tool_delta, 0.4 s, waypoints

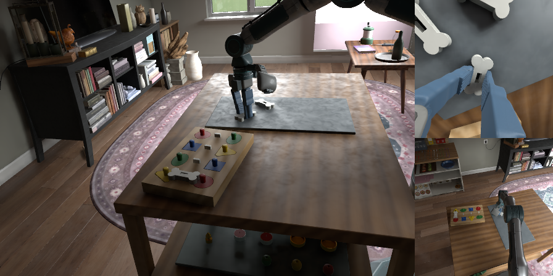R 105 503 1095, 8 99 -11, 59 -14 -80, 22. Base. Camera 529, -4 47 88, 100 8 0

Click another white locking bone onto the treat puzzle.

R491510462500499504478 B500500500
